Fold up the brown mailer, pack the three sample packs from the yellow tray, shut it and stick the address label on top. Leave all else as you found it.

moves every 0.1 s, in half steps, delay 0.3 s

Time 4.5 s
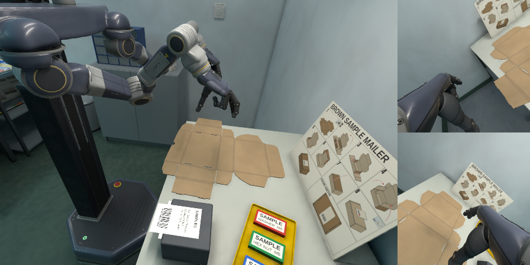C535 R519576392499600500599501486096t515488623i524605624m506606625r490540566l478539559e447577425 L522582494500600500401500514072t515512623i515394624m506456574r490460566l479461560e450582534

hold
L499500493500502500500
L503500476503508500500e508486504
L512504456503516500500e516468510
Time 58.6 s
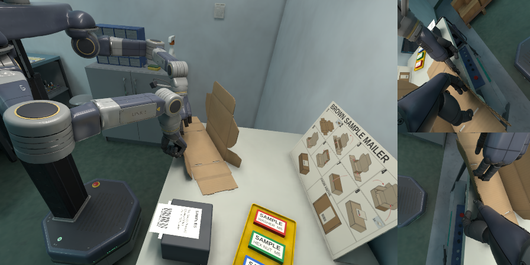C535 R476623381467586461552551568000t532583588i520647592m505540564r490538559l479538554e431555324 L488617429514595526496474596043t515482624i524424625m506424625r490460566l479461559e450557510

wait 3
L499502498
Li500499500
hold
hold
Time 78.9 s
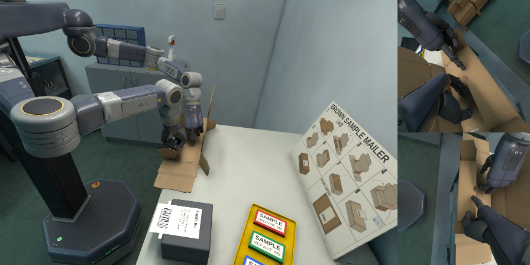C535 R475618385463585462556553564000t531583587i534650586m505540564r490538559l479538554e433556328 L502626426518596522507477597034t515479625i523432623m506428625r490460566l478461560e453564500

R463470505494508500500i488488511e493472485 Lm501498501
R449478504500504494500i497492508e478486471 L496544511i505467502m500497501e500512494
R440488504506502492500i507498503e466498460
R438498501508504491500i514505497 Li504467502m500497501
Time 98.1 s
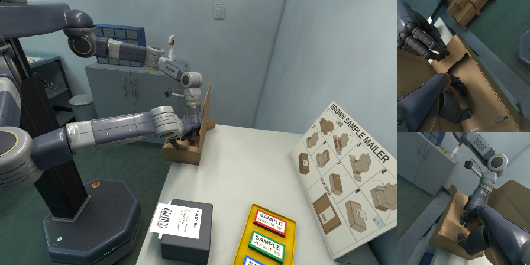C535 R488611393505599516526483595023t516535621i524573626m506572625r490540566l479539559e418566315 L502626426518596522507477597036t515479625i523430624m506426626r490460566l478461560e453564500

R503558482461500512500t500460500e538468539 Li505468500
R504558473461500512500t500460499e535468541
R503564466461502512500 Lm500501500
R503554463471502509500 Li505472500m500502500
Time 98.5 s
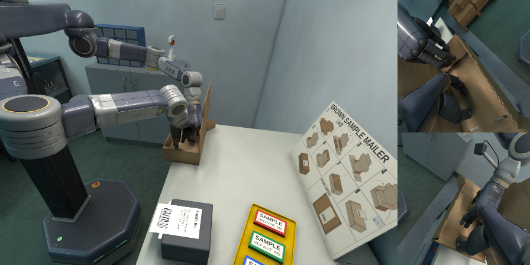C535 R489614396498599487525513596031t516526623i524573626m506573625r490540566l479539559e430553323 L502626427518596521507477597037t515479625i523429624m506424626r490460566l478461560e453564501

R503530469485500504500t499473497 L502550512i505478500m500503499
Rt499481497 L502550514i504485500
Rt498485498 L500548516i503490500
R502508480t499490498 L499548514i502495501
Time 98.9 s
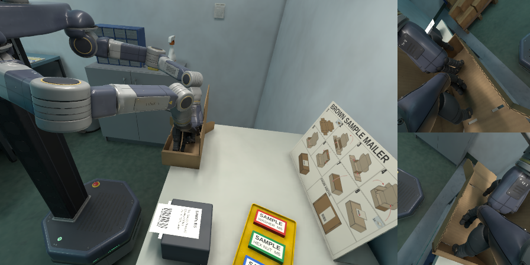C535 R488622394491593463524538590047t516511626i524573626m506573625r490540566l479539559e438547334 L502625425517597519508479598043t515479625i525415625m506426626r490460566l478461560e453564500

Rt499493498 Li502500502
Rt499496499 Li501503503
Rt498498499 Li501506502
Rt499500499 Li501508501
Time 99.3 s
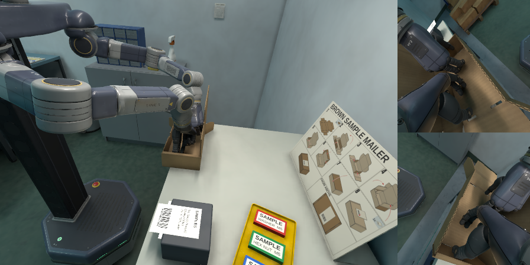C535 R488622393491592463523538589048t516510624i524573626m506573625r490540566l479539559e438547335 L502625425516597518508481598045t515479625i525411625m506427626r490460566l478461560e453564501

Rt499502499 Li501510501
Rt499502500 Li500512500
Rt499502500 Li500513500
Rt498502500 Li500514499
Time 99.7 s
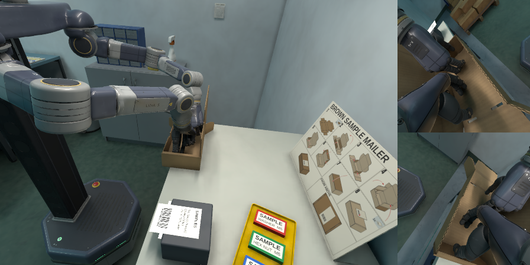C535 R488622392490592463523539589044t516514623i524573626m506573625r490540566l479539559e438547334 L502625424516597517508481598043t515479625i525415627m506427626r490460566l478461560e453564501

Rt498502500 Li500515499
Li500516499
R502506496509498498500t499500501 Li500517498
R500510497520494496500t499500501 L505548530i500518498
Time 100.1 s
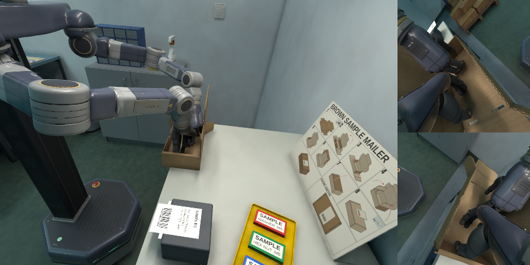C535 R488623391490592463524538589038t515519623i524573626m506573625r490540566l479539559e438547334 L501625423516597518508481598041t515479625i524419626m506427626r490460566l478461560e453564501

R497512497525490495500 Li499519498
R497512497526490494500 Li499515499
R497508497517494496500 L502540524i500504501
Rt500497501 L500538521i501496502
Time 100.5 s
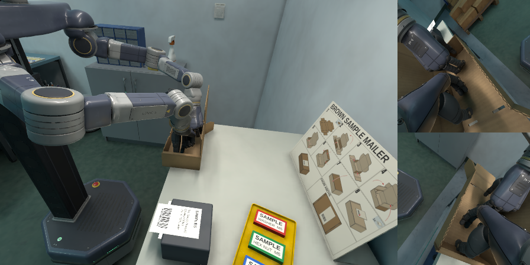C535 R488624392493596472521529593035t514523624i524573626m506573625r490540566l479539559e436550331 L501626423516597519508480598035t515479625i524430624m506427626r490460566l478461560e453564500

R500502497502500499500t501496501 L501540523i501491503m500495504
Rt501495501 L502542524i501487503m500494504
L502544524i502484504m500493505
Rt502495501 Li502480505m501492506
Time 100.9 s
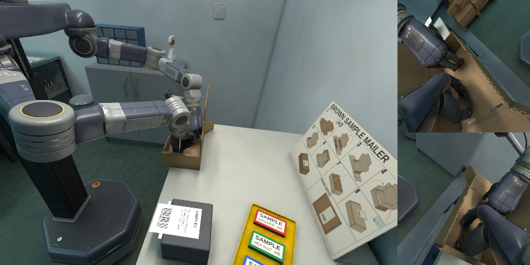C535 R488625392497598481518519597034t514523624i524573626m506573625r490540566l479539559e432555326 L502627424518596521508477597026t515479625i523444622m506431622r490460566l478461560e453564500

Rt502494500 Li502477505m501492506
R504500507e503496503 Li502475506m501491507
R504496517t502494500e512490511 Li502472505m501491507
R506478519t501497500e509482508 Li503469505m501491507
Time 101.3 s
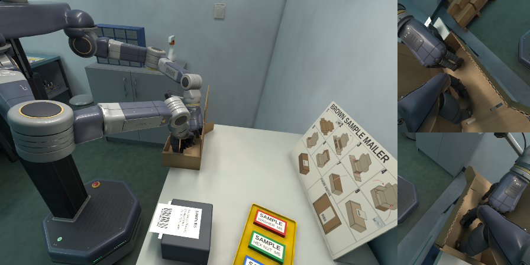C535 R488625392497598481518519597035t514522625i524573626m506573625r490540566l479539559e432556326 L502627424518596521508477597027t515479625i522443621m506431622r490460566l478461560e453564500

R506460513t500502500e507476505 Li503467504m501490507
R504450502503500500500t499503500 Li503465503m501490507
R502450487507500499500t499503500 L501546517i503463503
R504460465514498498500 Li503462502
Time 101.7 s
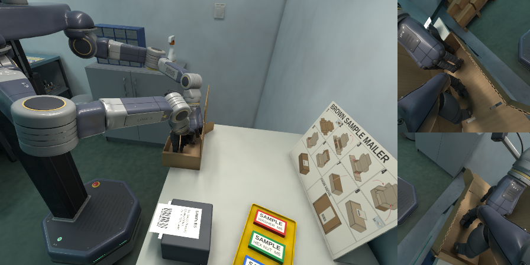C535 R488621395497598481518519597041t516517624i524573626m506573625r490540566l479539559e433554327 L502627425518596521508477597029t515479625i522440623m506429623r490460566l478461560e453565500

R506474448521498498500t500501500 Li503462501m501492506
R504484436526498496500e447528450 L502548514i504462500
R504488434527498495500e447532456 L502546514i504461499
R505494454519498497500 Li504462499
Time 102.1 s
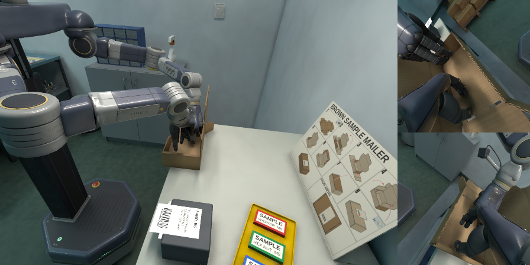C535 R488611391499599489517511598038t515520624i524573626m506573625r490540566l479539559e430551323 L502626425518596521508477597033t515479625i523435624m506426625r490460566l478461560e453564500

R504500483507500499500 L500548513m500494504
R504502499 L500546513
Lm500494503
L499546511i504466499m499495503
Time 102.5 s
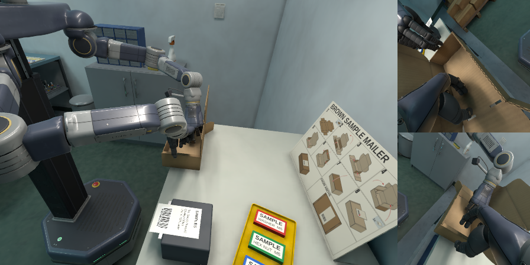C535 R488609380502600505516494599037t515520624i524573626m506573625r490540566l479539559e420557315 L502626425518596521508477597036t515479625i523430624m507426627r490460566l478461560e453564501

hold
R503512500503500500500t500505500i500494500m500496501 L499544511i505467499m499496502
R503530500507500499500 Lm499497502
R504544499510500499500t500505500i500494500m500495500
R503546500507500499500t500505500i500496500m500495500 Lm499498501
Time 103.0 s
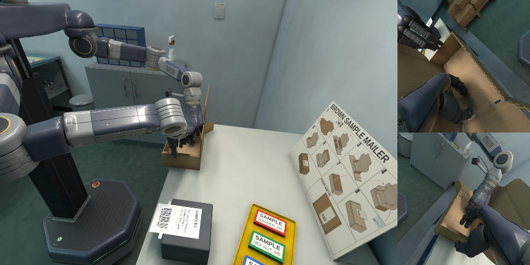C535 R488609380502600505516495599037t515520624i524573626m506573625r490540566l479539559e420557314 L502626426518596521508477597037t515479625i523429625m507425627r490460566l478461560e453564501

R503540500504500499500t500507499i500496499m500496499e494522502 Lm499499501
R503532500t500501500i500499500m500498500e497514503 Li506468499
R503524500t500500501e500510503 Lm500499500
Rt500499500 Li506469499m500499500
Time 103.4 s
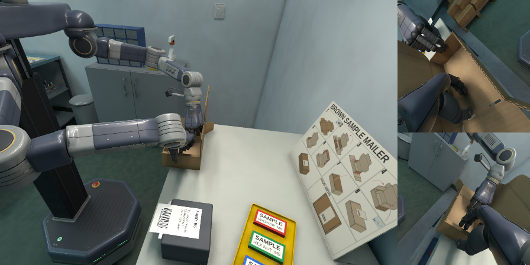C535 R488616380503599511516489598025t515527624i524566626m506567626r490540566l479539559e418565315 L502625426518596521508477597037t515479625i523428625m506425627r490460566l478461560e453564501

R503504500 Lm500500499
Li505469499
Lm500501499
Rt500504501i500494500m500494500 Lm500501499
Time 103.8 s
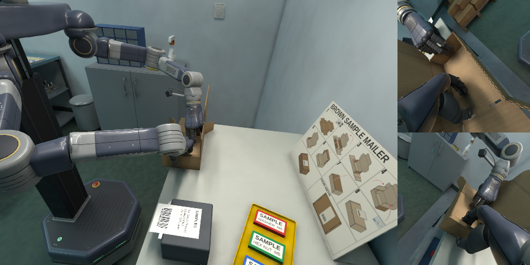C535 R488621380503599512516488598021t515529625i524565626m506565626r490540566l479539559e418567315 L502625426517596521508477597037t515479625i524428625m506425627r490460566l478461560e453564501

Li504470500
Rt500505500i500494500m500494500 Lm500501500
Rt500506499i500497499m500499499
Rt500506499i500499499m500500499 Li504471500
hold
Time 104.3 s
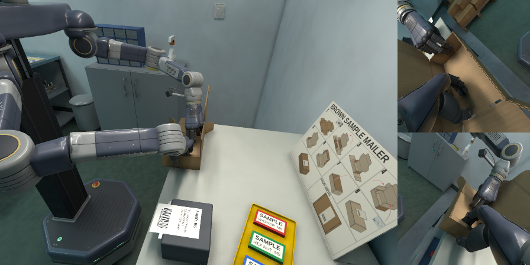C535 R488621380503599512516488598013t515532625i524560626m506561626r490540566l479539559e418567315 L502626426517596521508477597037t515479625i524428624m506427625r490460566l478461560e453564501

Rt500504500 Li504472500
Rt501511496i498492498m500493497r500500499l500500499 L498544510
Rt503526487i497484494m499485493r500500497l501500498
Rt506538476i496477489m498478488l501500497 Li504472501
Rr500500497 Li504472501
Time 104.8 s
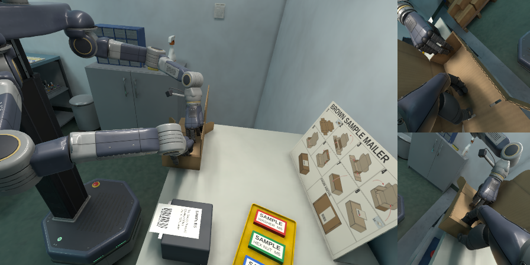C535 R488621380503599512516488598008t515538624i524560625m506561626r490540566l479539559e418567315 L502626426517596521508477597036t515479625i524428624m506427626r490460566l478461560e453564501

Rt506537477i497477489r500500497l501500497 Li504473501
hold
Rr500500497l500501498
Ri497478490l500500498 Li504474502
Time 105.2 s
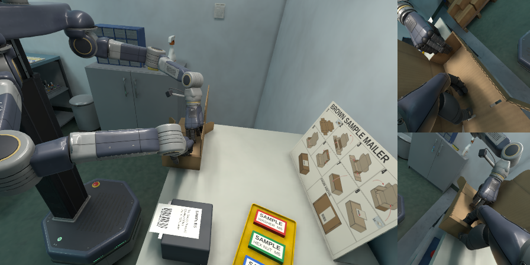C535 R488621380503599512516488598003t515541623i520558625m508559625r491540563l479539557e418567315 L502626426517596521508477597036t515479625i524429624m506427626r490460566l478461560e453564500

R500502500t504533482i497481492m496482491r499501497l500500498
R500508500t503526487i498485494m496486493l500501498 Li503474502
R501514502t501518492i499489496m497489495r500501498 Li503474502
R501520502t501513495i499492497m498492496r500501498l500501499
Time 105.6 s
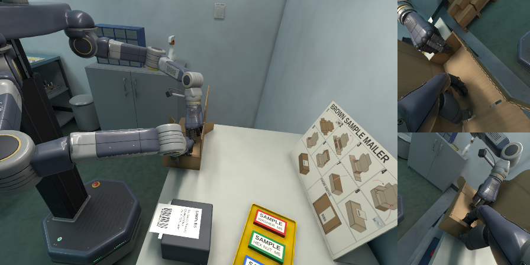C535 R488621380503599512516488598003t516541623i522558625m509559625r491540559l479539553e418567315 L502626425517596521508477597036t515479625i524429624m506427626r490460566l478461560e453564500

R503524500t501510497i499493498m500493498r500501499l500501499
R502528499t501509497i499495498m500495498r499501499 Li504474501
R502532499t501508497r499502499l500501499
R502532499t501508498i499495499m500496499 L499546511i505474501
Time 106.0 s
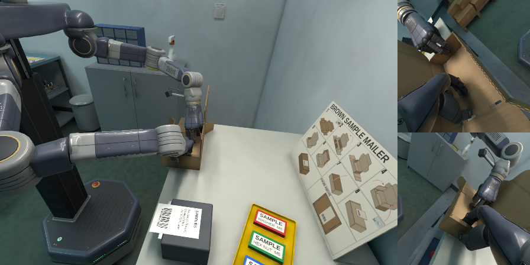C535 R488622380504599512516487598004t515539623i524558625m506559624r490542556l479541551e418567315 L502626425517596521508477597036t515479625i523430625m506427626r490460566l478461560e453564500

R502532499t501507498i499496499
R502532499m500497499
R500534497t501507498
Ri500497499r500499501l500500501
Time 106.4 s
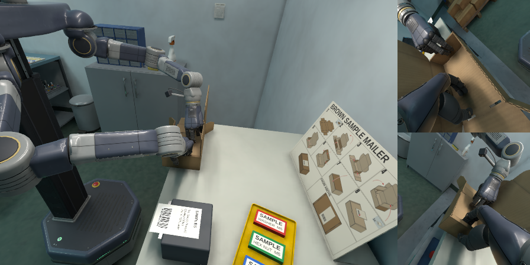C535 R488622380505599512516487598005t515538624i523558625m506559625r489544555l478542550e417568316 L502626425518596521507477597036t515479625i523429625m506427626r490460566l478461560e453564500

R500534497500500506500t500506498 Li506474501
hold
Li506473501
Rr500499501
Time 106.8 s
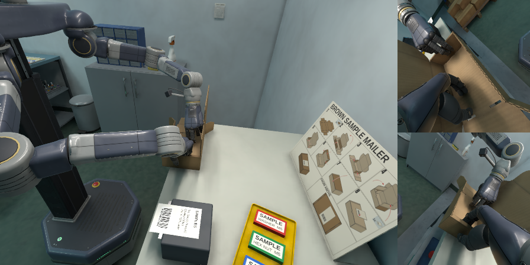C535 R489622380506599512516487598005t515538624i524558625m507558625r490544555l478542551e417569315 L502626426518596521507477597036t515479625i523429625m506427626r490460566l478461560e453564500

Rr500499502 L499546511
Rl501499501
hold
hold
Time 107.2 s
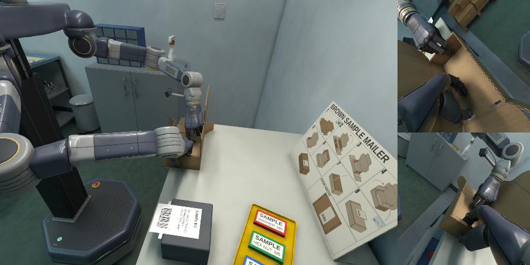C535 R489622380506599513516486598006t515537624i524557625m507558625r490543555l477542551e417569315 L502626426518596521507477597036t515479625i523429625m506427626r490460566l478461560e453564500

R506504500500500500500
hold
Li506472501
R506504500500500503500 Li506471501
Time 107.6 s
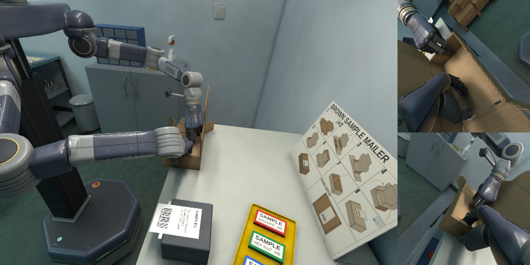C535 R488622380506599513516486598006t515538624i524558625m507559625r490543556l478541552e417569315 L502626425517596521507477597036t515479625i523430625m506427626r490460566l478461560e453564500

Li506471500
R503502500500500500500
Li505471500
hold
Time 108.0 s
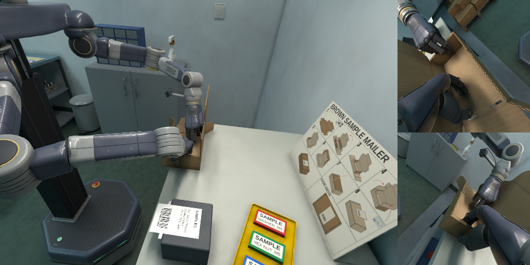C535 R489622380506599513516486598006t515538624i524558625m507559625r490542557l478541552e417569315 L502626425517596521507477597035t515479625i524430625m506427626r490460566l478461560e453564500

hold
hold
R503502500 Li504471501
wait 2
Rt500504499i499497499m500497499
Rt500502500i500499500m500499500
Rt500499500i500501500m500501500
Rt500498500i500502500m500502500
Rt500497500i500503500m500503500 Li504472501
R501502502t500496500i500504500m500504500
Rt500488500i500511500m500510500r500500502l500500502
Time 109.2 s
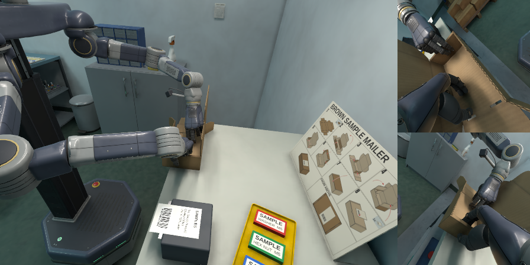C535 R489622380506599513516486598007t515537624i524559626m507560625r490542557l478541552e416569315 L502626425517596521508477597036t515479625i524430624m506427626r490460566l478461560e453564500

Rt500488500i500510500m500510500r501497504l501497503
Ri500507500r500498506l501499505
Rt500495501
Rr500501504l500500503
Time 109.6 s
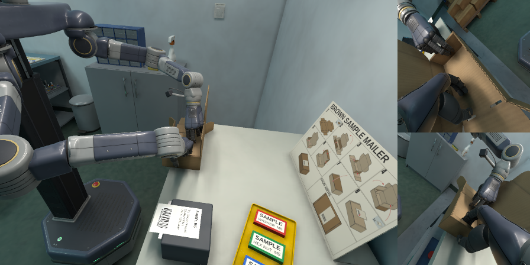C535 R489622380506599513516486598019t515531624i524565625m507566625r490542558l478541552e416569315 L502626425517596521508477597036t515479625i524430624m506427626r490460566l478461560e453564500

Rt500499500m499500500r500500503l500500502
Rr500500504 L498542513
Rr500500504l501500501 L498522513
L495496510
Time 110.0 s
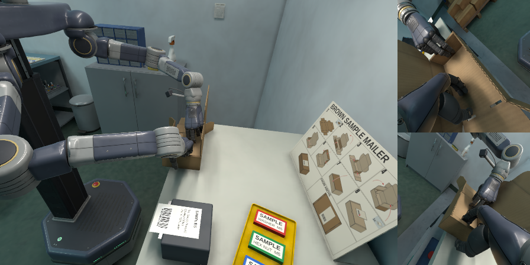C535 R489622380506599513516486598036t515521625i524572626m507573625r490540564l478539558e416569315 L502626425517596521508477597036t515479625i524430624m506427626r490460566l478461560e453564500

R501502502498502507500 L490468498508500501500
R498500501496506508500 L484442485506498500500i502483499e511460491
R496482501495506507500 L479422481504492499500i498512501e510448494
R495462504493504504500 L470422486503488500500i497522501e506454500
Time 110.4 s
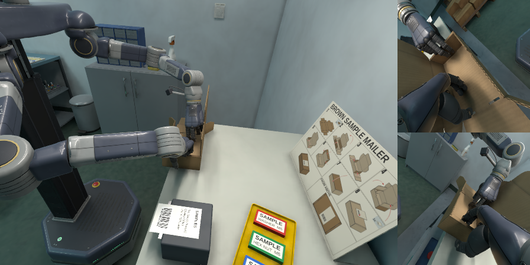C535 R489622380506599513516486598036t515521624i524572626m506573625r490540566l479539559e416569315 L502624427516596524508475596045t515479625i526411627m506427626r490460566l478461560e453563501

R498448510490502503500r500500499 L463438503503484503500i497520500e497466515
R502446514486502502500 L455458525502480506500i499511499e492476528
R508460525479502500500 L448478547502474506500e480484551
R511480538473500496500r500500499 L441492560502468506500e472490563
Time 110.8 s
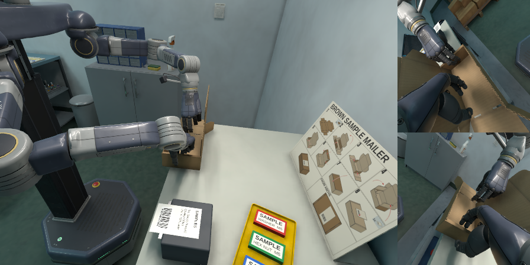C535 R489616380502600508520491598036t515521624i524572626m506573625r490540568l479539559e417565314 L497608423514595527502472596040t515479625i525420627m506427626r490460566l478461560e455554501

R515494545469500495500 L439500570504466507500e464492569
R517500548469500495500 L436502573502466509500e459494569
R519500550469500495500 L436500573502466509500e455488567
R516502547469500495500 L436502573505466509500
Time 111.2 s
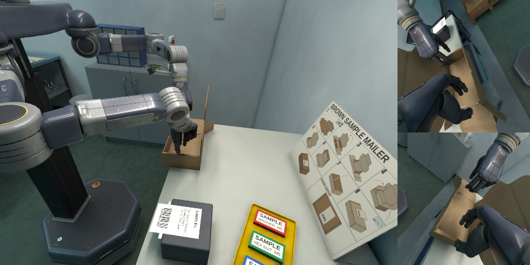C535 R491609386503600491521508598036t515521624i524572626m506573625r490540567l479539559e424553317 L485604434504595531483470594037t515479625i524427626m506427626r490460566l478461560e450549512

R510500531480500496500 L437502571505466509500
L437502571502466509500
R499500498499500498500 L436502570502466509500
L438500566504468507500e434490548
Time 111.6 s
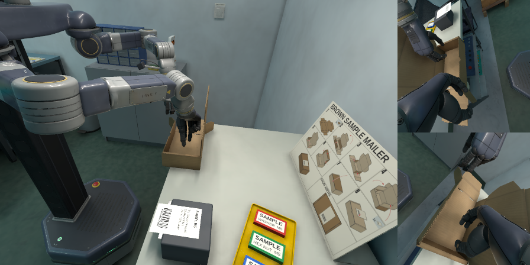C535 R495609396507595469521529593036t515521624i524572626m506573625r490540566l479539559e435543330 L470604450490594532461466586037t515479625i524427626m506427626r490460566l478461560e440547527

L460500542504478505500
L486500514
R499500498
hold
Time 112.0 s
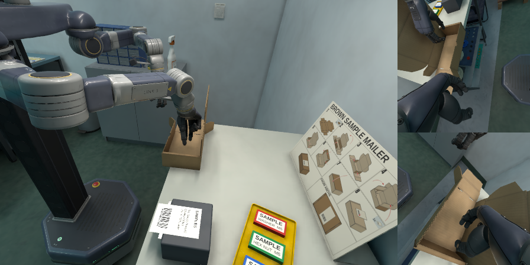C535 R496609396508594468522530593036t515521624i524572626m506573625r490540566l479539559e436542332 L457604465477593530443463573037t515479625i524427626m506427626r490460566l478461560e425546540

hold
hold
R494498500
R494496500 L497498500
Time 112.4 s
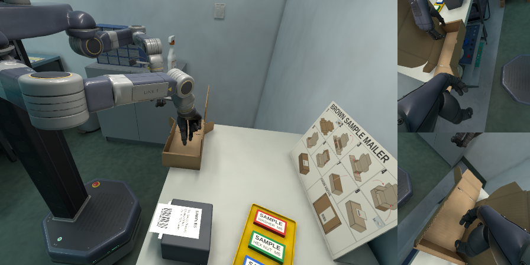C535 R496609396507594468522530593036t515521624i524572626m506573625r490540566l479539559e436542332 L456604465476592530442462572037t515479625i524427626m506427626r490460566l478461560e423545541

R494496500
hold
hold
Lt503497500i498497500m499502500r500504498l502503498
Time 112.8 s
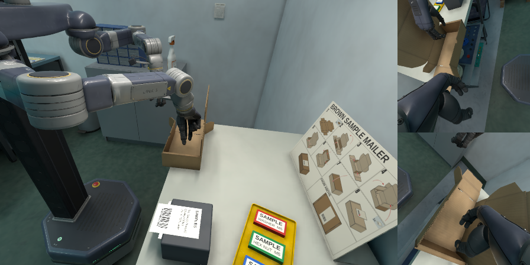C535 R495609396508594468522530593036t515521624i524572626m506573625r490540566l479539559e436542332 L456604465476592530442462572037t515479625i524427626m506427626r490460566l478461560e423545541

Lt517482499i497481500m498509502r500502493l501501495
Lt516467491i497481500m499517493r500501493
Lt511460480i499481499m500517493
Lt503462474i502481496m501517491l500500499
Lt500470471i503481495m500515490
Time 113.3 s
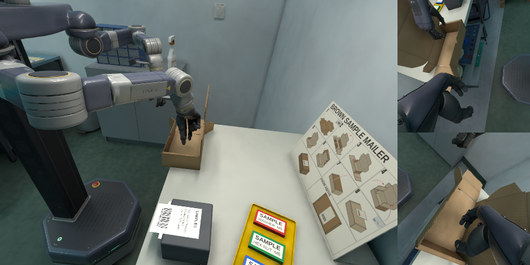C535 R495609396508594468522530593036t515521624i524572626m506573625r490540566l479539559e436542332 L456604466476592530442462572033t521474625i522421626m505430626r490463564l479463557e423545541

Li503482493m500514489
Li502483492m500513488
Li501484491m500512487
Li501485490m501510486
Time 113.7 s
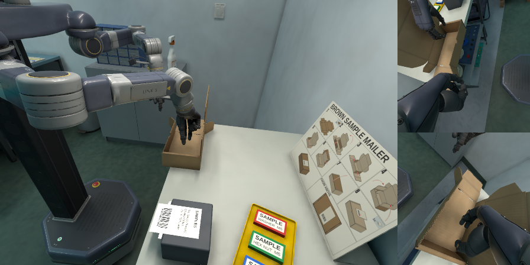C535 R495609396508594468522530593036t515521624i524572626m506573625r490540566l479539559e436542332 L456604465476592530442462572000t531425598i523394623m505454615r490462559l479462554e423545541

Li501488491m500507488
Li501489490m500504490
R499504498 Li501490490m500501492
R499526498503498500500e503514500 Li501492491m500500494
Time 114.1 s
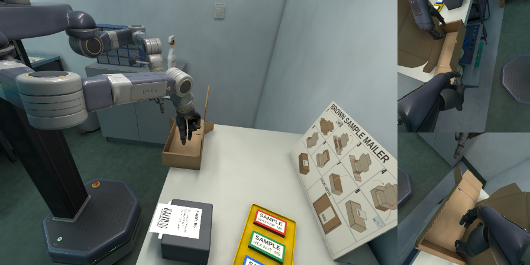C535 R495609396508594468522530593036t515521624i524572626m506573625r490540566l479539559e436542332 L456604465476592530442462572000t531417587i525372612m505470598r490462559l479462554e423545541

R497548497504496499500e502528499 Lm500499494
R497556497e500532500 Lm500499494
R497552497503498500500e503532503 Lm500498495
R499538498e500526503 Lm500498495
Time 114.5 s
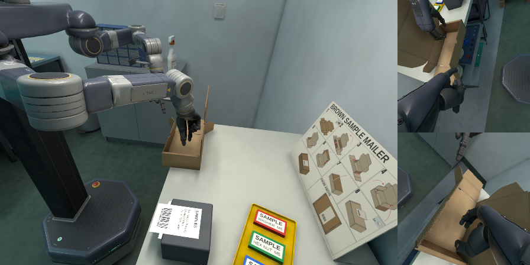C535 R495611396507595469521529593036t515521624i524572626m506573625r490540566l479539559e436543332 L456604466476592530442462572000t531417587i527359599m505473586r490462559l479462554e423544541

R497530500 Lm500498495
R497516500 Lm500497495
Lm500497495
R499500498 Lm500497496
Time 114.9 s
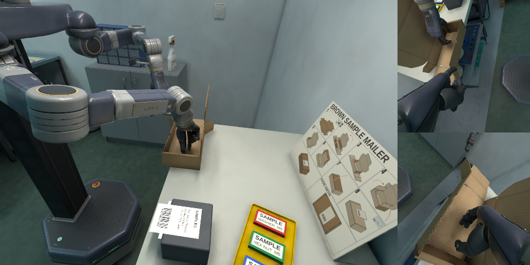C535 R495622396508595471519528594036t515521624i524572626m506573625r490540566l479539559e436550331 L456604465476592530442462572000t531417587i527357597m505471579r490462559l479462554e423545541

Lm500497496
Lm500497496
Ri499501500 Lm500497496
R499500498 Lm500496496
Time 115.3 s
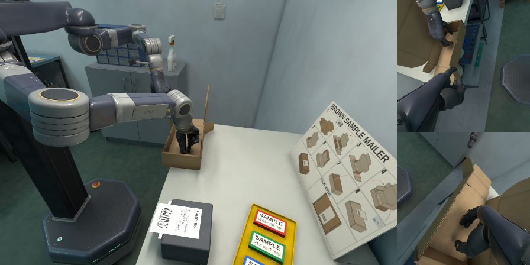C535 R495625396508595471519527594036t515521624i524572625m506573625r490540566l479539559e436551332 L456604465476592530442462572000t531417587i527357597m505467572r490462559l479462554e423544541

Lm500496496
R499500498 Lm500497497
hold
Ri500502500
